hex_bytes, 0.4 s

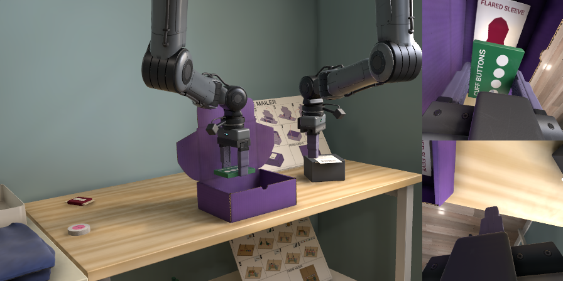R 304 314 1461, -1 100 0, 52 1 86, 0. L 54 327 1356, 0 100 1, 58 1 -81, 68. Base. Camera 450, -1 17 98, 100 4 0

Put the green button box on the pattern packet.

800800800800800800FFF9CC806B4D7F1803845627800800800
